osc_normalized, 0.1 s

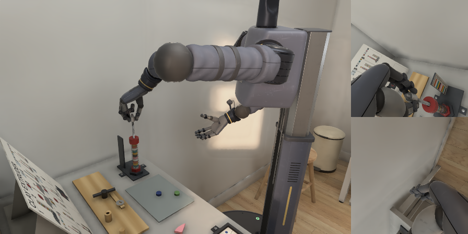R 272 -201 95, 94 32 11, 20 -25 -95, 96, tips 15 -12 123, 21 106 124, 4 106 125, -13 107 122, -28 104 102. L 532 115 253, 0 0 -100, -99 -13 0, 10, tips 16 -34 124, 23 -58 126, 6 -59 125, -10 -41 62, -21 -40 56. Base. Camera 279 1027 638, 9 -92 -38, -100 -10 0

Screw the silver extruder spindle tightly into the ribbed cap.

[0.000, 0.000, 0.000, 0.000, 0.000, 0.000, -1.00, 0.000, 0.000, 0.000, 0.000, 0.000, 0.000, 0.000, 0.000, 0.000, 0.000, 0.000, 0.000, 0.000, 0.000, 0.000, -0.003, -0.001, 0.000, -0.005, 0.004, -0.279, 1.00, 0.000, 0.000, 0.000, 0.000, 0.000, 0.000, 0.000, 0.000, 0.000, 0.000, 0.000, 0.000, -0.002, -0.001, -0.006, 0.000, 0.000, 0.000]
